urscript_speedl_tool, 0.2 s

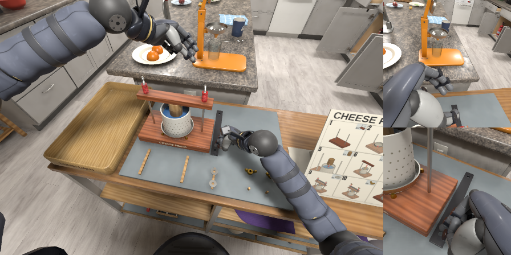R 100 542 355, -44 90 0, 8 3 100, 0, tips 21 44 80, 18 47 124, 6 43 75, -10 40 66, -22 39 60. L 1 231 464, 70 71 -4, -7 0 -100, 34, tips 15 -23 124, 24 -71 125, 6 -72 126, -10 -41 66, -21 -39 59. Base. Head 2 51. Camera 597, 0 77 63, 100 0 0

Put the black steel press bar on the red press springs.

speedl(in_tool([-0.016, 0.001, 0.035, 0.00, 0.00, 0.00]), a=5) # right
rq_move(255) # right
set_thumb([0.000, 0.000, 0.000]) # right
set_index([0.000, 0.000, 0.000]) # right
set_middle([0.000, 0.000, 0.000]) # right
set_ring([0.000, 0.000, 0.000]) # right
set_little([0.000, 0.000, 0.000]) # right
speedl(in_tool([0.000, 0.000, 0.000, 0.00, 0.00, 0.00]), a=5) # left
rq_move(166) # left
set_thumb([0.000, 0.000, 0.000]) # left
set_index([0.000, 0.000, 0.000]) # left
set_middle([0.000, 0.000, 0.000]) # left
set_ring([0.000, 0.000, 0.000]) # left
set_little([0.000, 0.000, 0.000]) # left
set_base([0.000, 0.000, 0.00])
set_head([0.00, 0.00])
